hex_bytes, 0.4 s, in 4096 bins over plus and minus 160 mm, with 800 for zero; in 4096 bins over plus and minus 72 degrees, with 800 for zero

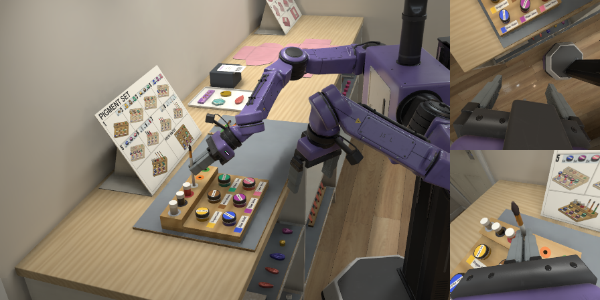R -137 773 1269, -80 56 -19, -24 0 97, 7. L 159 653 999, -14 97 22, 84 0 54, 94. Base. Camera 885, -3 49 87, 100 6 0

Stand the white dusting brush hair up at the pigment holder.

71C80689A800800800F1D800800800800800800000800800800
